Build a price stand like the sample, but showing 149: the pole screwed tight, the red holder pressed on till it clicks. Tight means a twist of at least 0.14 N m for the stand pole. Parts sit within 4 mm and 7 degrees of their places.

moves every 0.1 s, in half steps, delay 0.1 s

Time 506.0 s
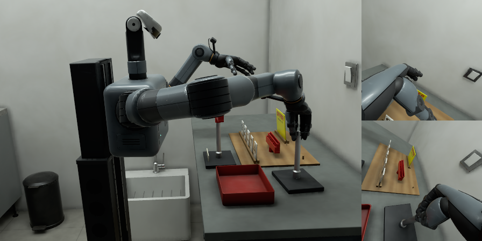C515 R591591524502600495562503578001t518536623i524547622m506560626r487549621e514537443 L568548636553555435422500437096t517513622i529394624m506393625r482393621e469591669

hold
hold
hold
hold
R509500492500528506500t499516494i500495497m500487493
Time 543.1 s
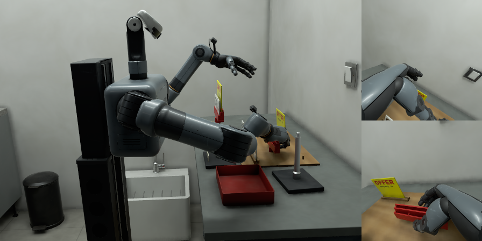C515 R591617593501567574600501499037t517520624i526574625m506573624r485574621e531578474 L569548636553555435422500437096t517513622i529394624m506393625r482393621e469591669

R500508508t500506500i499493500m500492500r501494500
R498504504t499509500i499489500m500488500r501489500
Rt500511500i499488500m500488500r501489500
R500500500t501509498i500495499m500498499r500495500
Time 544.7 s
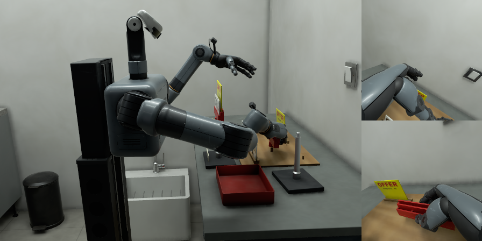C515 R591613595501567574600500498015t517532623i525564624m506563624r486562621e532575476 L569548636553555435422500437096t517513622i529394624m506393625r482393621e469591669

R500474500e504476496
R500486497
hold
hold
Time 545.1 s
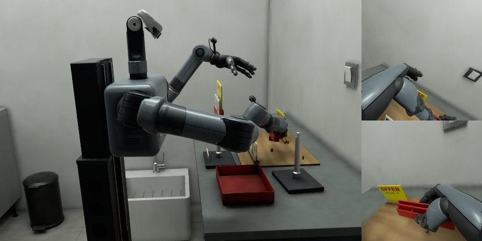C515 R591607595501567574600500498015t517532623i525564624m506563624r486562621e533570476 L569548636553555435422500437096t517513622i529394624m506393625r482393621e469591669

hold
R499480501
R500458497
R501434483499498499500
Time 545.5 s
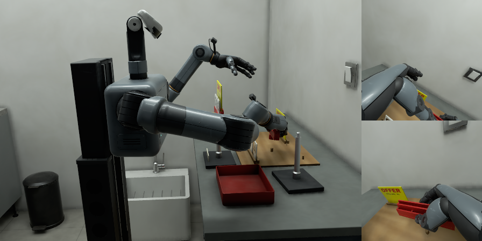C515 R591604595501567574600500498015t517532623i525564624m506563624r486562621e534570476 L569548636553555435422500437096t517513622i529394624m506393625r482393621e469591669

R500422465499496499500e497440465
R500426435501494499500e487438441
R501440409501494499500e471444421 Le499500501
R501450395500494497500e460448415 Le497500503
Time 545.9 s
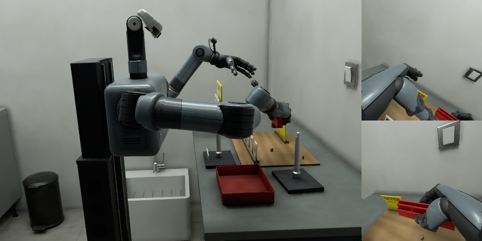C515 R592590585500567574600499501015t517532623i525564624m506563624r486562621e532558468 L569548636553555435422500437096t517513622i529394624m506393625r482393621e469591669

R502456392500492497500e451450420
R502462392500492497500e442446423
R502460392500492497500
R502460392499492499500
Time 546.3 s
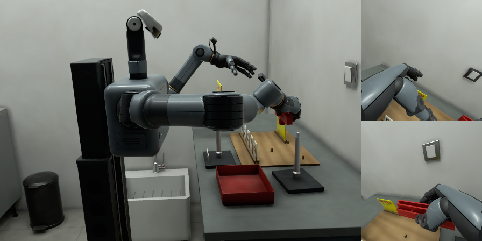C515 R592580561497567574600497506015t517532623i525564624m506563624r486562621e522547449 L569548636553555435422500437096t517513622i529394624m506393625r482393621e469590669

R502460392499492499500t504538480
R502462392499494499500
R504462393500494497500
R501472407500494497500
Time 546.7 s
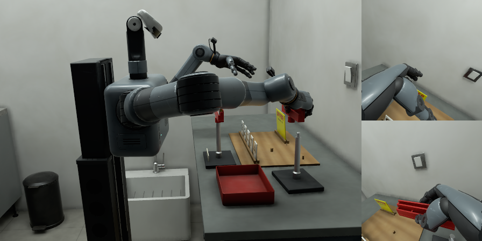C515 R593571538495567574599495511015t517532623i525564624m506563624r486562621e507534438 L569548636553555435422500437096t517513622i529394624m506393625r482393621e469590669

R500484421499494499500
R499508449
R500526476e492506494
R500524492500498500500e499502499
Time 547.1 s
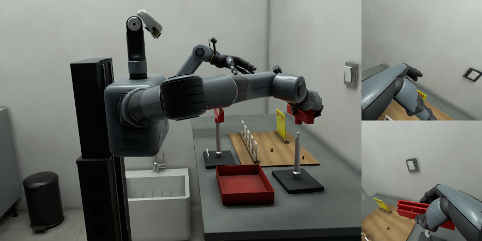C515 R593570523493567574599494514015t517532623i525564624m506563624r486562621e499534432 L569548636553555435422500437096t517513622i529394624m506393625r482393621e469590669

R501510499
R500504500
hold
hold
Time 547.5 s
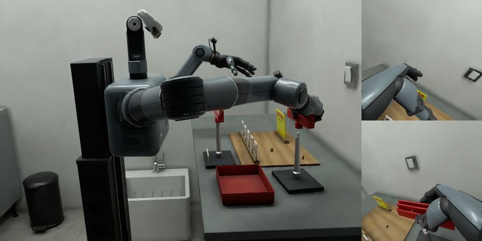C515 R593573522493567574599494515015t517532623i525564624m506563624r486562621e498535432 L569548636553555435422500437096t517513622i529394624m506393625r482393621e469590669

hold
R500500500
R500504500499500501500
R499508499
R499510499499498501500
R499512499
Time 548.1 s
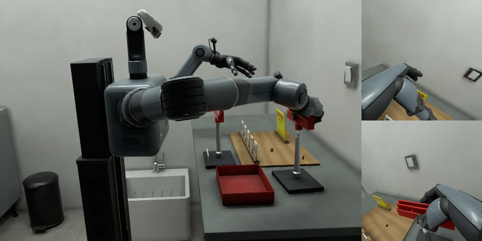C515 R593574522492567574599495515015t517532623i525564624m506563624r486562621e499535432 L569548636553555435422500437096t517513622i529394624m506393625r482393621e469590669

R499510499
R499508499
R500508500
R500510500
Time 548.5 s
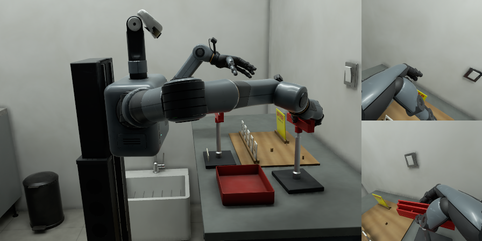C515 R593576522491568573599495516015t517532623i525564624m506563624r486562621e499536432 L569548636553555435422500437096t517513622i529394624m506393625r482393621e469590669

R500510500
R500510500
R499514499
R499516499
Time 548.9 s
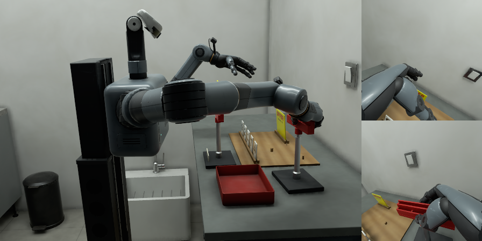C515 R593578522492567574599495516015t517532623i525564624m506563624r486562621e499537432 L569548636553555435422500437096t517513622i529394624m506393625r482393621e469590669

R500520500
R500524500
R500520500
R499524499
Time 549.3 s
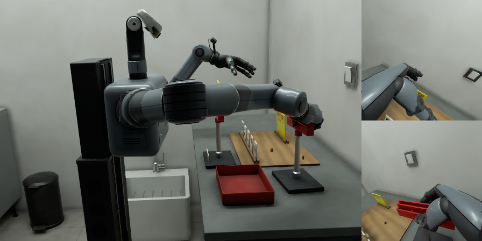C515 R593579522492567574599494516015t518533623i525564624m506563624r486562621e499537432 L568548636553555435422500437096t517513622i529394624m506393625r482393621e469590669

R499528499
R501532499
R501536499t505539479i498475490m500488495r500494498
R499540499
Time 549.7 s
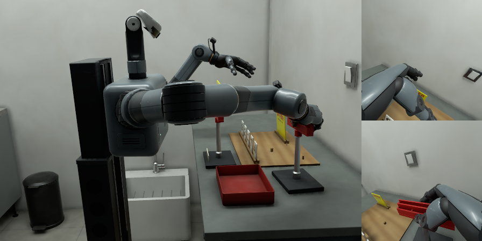C515 R593580522493567574599493516015t519533623i525565624m506563624r486561621e500538432 L568548636553555435422500437096t517513622i529394624m506393625r482393621e469590669

R504502499500500500500
hold
hold
hold
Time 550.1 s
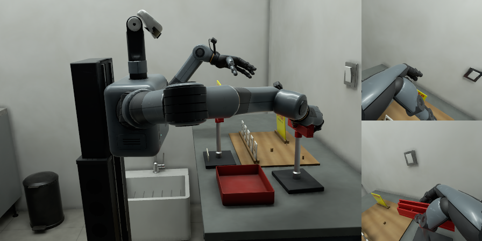C515 R594581522493567574599493516015t519533623i525565625m506563624r486561621e499538432 L569548636553555435422500437096t517513622i529394624m506393625r482393621e469590669

hold
hold
R503494500
R503492500
hold
Rt504538480i498476490
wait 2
R501492499502498496500
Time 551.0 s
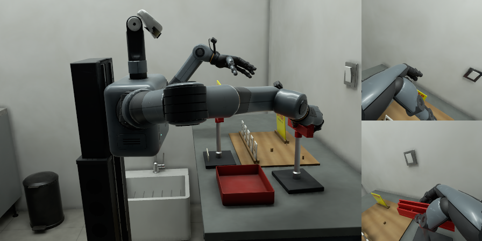C515 R594581522493567574599494516015t519533623i525565625m506563624r486561621e500538432 L569548636553555435422500437096t517513622i529394624m506393625r482393621e469590669

R500492497503496492500
R500492497503494492500
R501492499503496494500
R501492499502498496500
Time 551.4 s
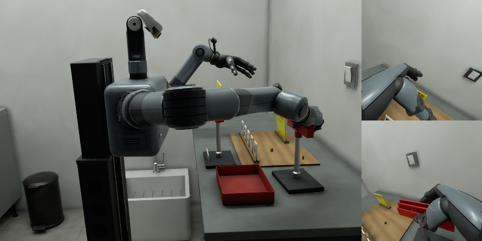C515 R593580522493566575598490519015t519533623i525565625m506563624r486561621e499540431 L569548636553555435422500437096t517513622i529394624m506393625r482393621e469590669

R501492499502498496500
hold
hold
hold
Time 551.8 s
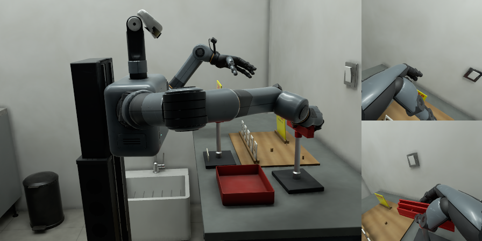C515 R593580522493566575597489519015t519533623i525565625m506563624r486561621e499541431 L569548636553555435422500437096t517513622i529394624m506393625r482393621e469590669

hold
R501492499501502499500t503530487i498482493m500492496r500496499
Rt501511497i499494498m500497499r500499500
Rt500499500i500501500m500501500r500501500
Rt500499500i500501500m500501500r500501500
R500494500t500499499i500502500m500502500r500502500
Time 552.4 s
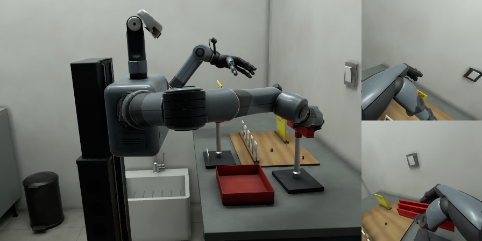C515 R593580522493565575598489518017t519531623i525566625m506563624r486561621e499540431 L569548636553555435422500437096t517513622i529394624m506393625r482393621e469590669

Rt501500499i500503500m500503500r500503500
Rt500495500i501506500m500506500r499508500
R500502500t499492500m500506500r499509500
Ri500502500
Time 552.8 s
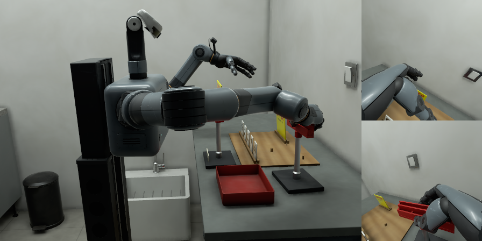C515 R594579522494565576598488518023t519528623i526569625m506567624r486565621e499540431 L569548636553555435422500437096t517513622i529394624m506393625r482393621e469590669

Rt499497500
R499498499t499497500i500502500m500503500r500503500 L500498500t500498501i500502501m500503500r500503500
R501486486t499497501i500503500m500504500r500504500 L500486500t500496501i500504501m500505500r500505500
R503470468 L500472500m500505500r500505500
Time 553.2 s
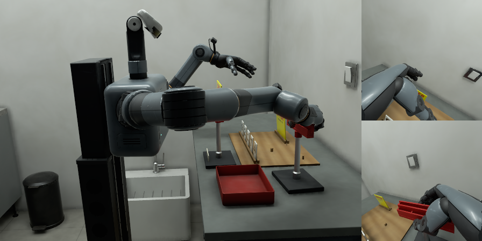C515 R593579522494565576598488518034t517521623i526572625m506571624r485572621e499540431 L569548636553555435422500437096t517512622i529394624m506394625r482394621e469590669

R503448451i500502500 L499466499t500496501i500504501m500504500r500504500
R500428438 L499464499t500494502i500503501m500501500
R480428434497500503500e459476488 L500462500t500498501i500502500m500502500
R457444433495498507500 L499464501m500501500
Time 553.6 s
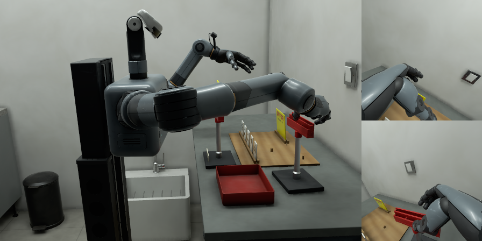C515 R594568512494565576598488518040t517518624i526575625m506575624r485575621e494540429 L569541636552555435422500437091t517507623i529399625m506399625r483399621e472585671

R436480431494498511500 L497464500
R418514426492498515500 L499462499
R411532424494498517500 L499462499
R412534426494498517500 L500464500
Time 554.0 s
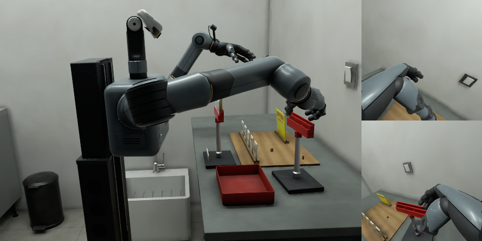C515 R581563496489568572598496519040t517518624i526575625m506575624r485575621e479535425 L569533636552555435422500437090t517506624i528400625m506400625r483400621e475579673

R414534427492498515500 L500468500
R418532432492496515500 L499476501
R427528439494496514500 L500486503
R441524448495498513500
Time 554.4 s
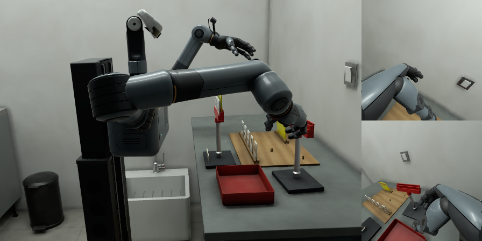C515 R562570479480570569598508520040t517518624i526575625m506575624r485575621e460531425 L569526636552555435422500437090t517506624i528400625m506400625r483400621e477573674

R456520461495498510500 L501500499
R471514475495498507500
R485508487498500504500
hold
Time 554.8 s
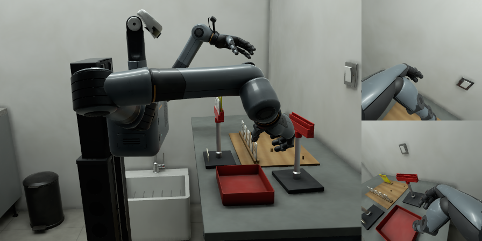C515 R552574470475570567597515520040t517518624i526575625m506575624r485575621e452529427 L569525636553555435422500437090t517506624i528400625m506400625r483400621e478573675

hold
hold
B499500498
B494500492
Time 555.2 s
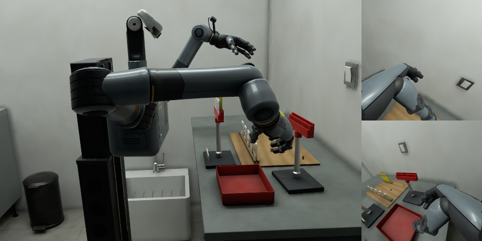C515 R551574470475570567597516520040t517518624i526575625m506575624r485575621e452528427 L569526636553555435422500437090t517506624i528400625m506400625r483400621e478573675

B488500484
B482500474
R493496498 L493496498 B476501466
B470501458
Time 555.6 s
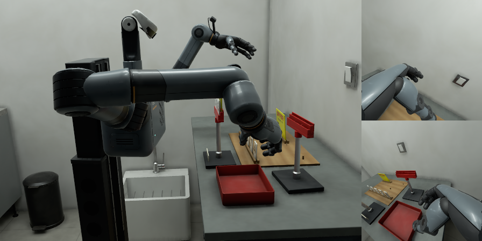C515 R541574465478570568598516515040t517518624i526575625m506575624r485575621e442528427 L568526630549555432419500442090t517506624i528400625m506400625r483400621e478573674

R496498498 L497498497 B465502452
B460502447
B456502441
R496500501 B451503436
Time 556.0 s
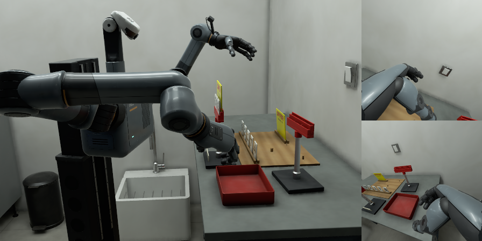C515 R511574454489570571599516500040t517518624i526575625m506575624r485575621e409528432 L563526613538555425411500455090t517506624i528400625m506400625r483400621e481573671

B448503430
B444504426
R499498501 B442504423
L499500501 B441505420
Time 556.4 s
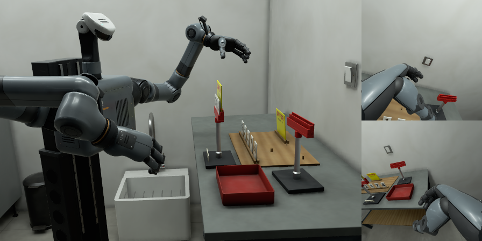C515 R465575448505570571596516478040t517518624i526575625m506575624r485575621e363528448 L550526591521555419403500476090t517506624i528400625m506400625r483400621e483573666

B441505420
B440505421
B440505423
B440505422
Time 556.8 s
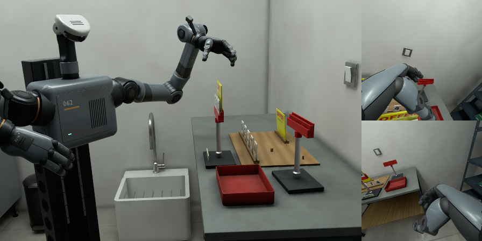C515 R413574453522570568588516455040t517518624i526575625m506575624r485575621e314528479 L531525570500555416400500500090t517506624i528400625m506400625r483400621e485572659

B441505423
B444504426
B448504432
B450504434
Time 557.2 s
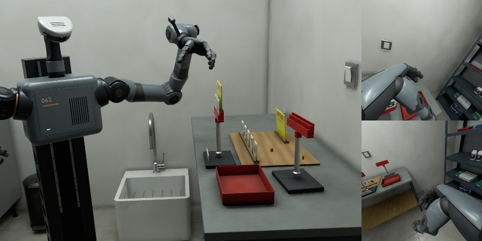C515 R366574470538570561575516435040t517518624i526575625m506575624r485575621e276528519 L508525557480555419403500524090t517506624i528400625m506400625r483400621e485572653

L506502500 B454503440
B458503446
R503500500 B463503452
B468502458
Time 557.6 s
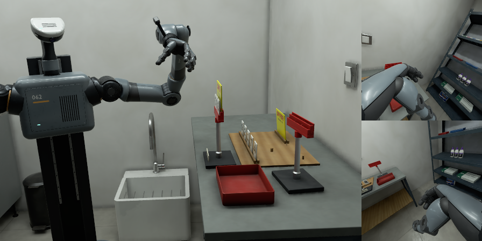C515 R333574491548570552561516423040t517518624i526575625m506575624r485575621e253528557 L489525549465555424409500542090t517506624i528400625m506400625r483400621e484573649

L503502497 B473502467
B480502475
R503500497 B486501483
L504502499 B492501491
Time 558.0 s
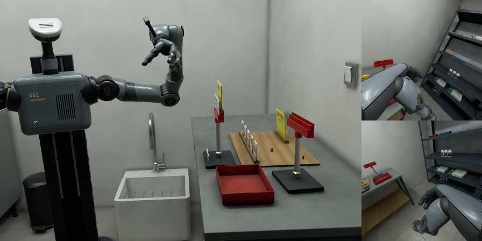C515 R317574505554570547553516417040t517518624i526575625m506575624r485575621e242528581 L478525547458555428414500551090t517506624i528400625m506400625r483400621e483573646

B497501498
B500501504
B500501511
B500501518
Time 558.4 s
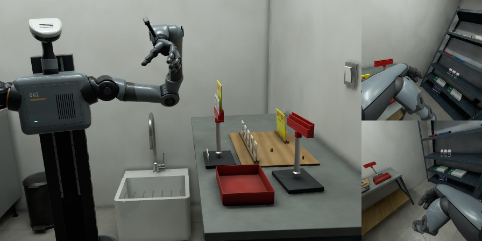C515 R317574505553570547553516417040t517518624i526575625m506575624r485575621e242528584 L479526549458555428414500550090t517506624i528400625m506400625r483400621e483573647

B500501527
R504500502 B500501535
L501500501 B500501542
B500501548
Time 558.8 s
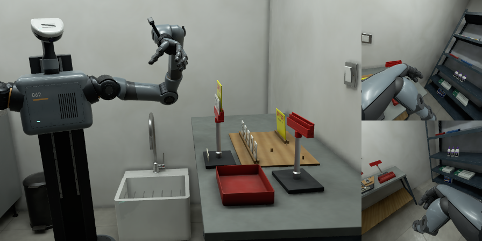C515 R329574503549570552561516422040t517518624i526575625m506575624r485575621e246528575 L486525560465555424409500542090t517506624i528400625m506400625r483400621e481573657

L501500501 B500501554
R500498500 B500501559
B499501565
L501500501 B499501569
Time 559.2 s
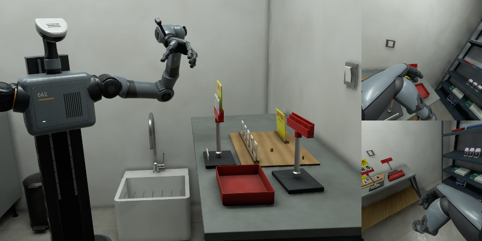C515 R352574500539570560573516434040t517518624i526575625m506575624r485575621e256529557 L496525584478555419404500526090t517506624i528400625m506400625r483400621e475573677

R501500501 B499501574
L500500503500498500500 B500501578
R501500501500498500500 B499501579
B499501580
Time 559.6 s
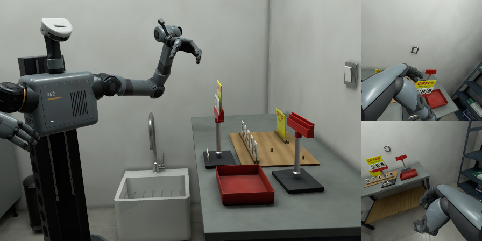C515 R382574502524570567586516452040t517518624i526575625m506575624r485575621e275529537 L503525617498555416400500503090t517506624i528400625m506400625r483400621e462573702

B499501582
B499501583
B499501583
B499502581
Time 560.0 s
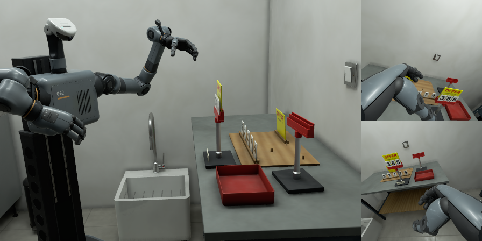C515 R413574513506570571596516476040t517518624i526575625m506575624r485575621e301529519 L502526654519555418402500478090t517506624i528400625m506400625r483400621e441573726

B499502580
B499502577
B498502573
B498502569
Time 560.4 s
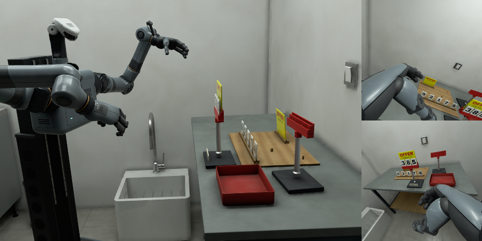C515 R440574530489570571599516500040t517518624i526575625m506575624r485575621e330529509 L492526688538555425411500455090t517506624i528400625m506400625r483400621e415573744

B498502564
R499500499 B498502560
L501500499 B498502554
B499502548
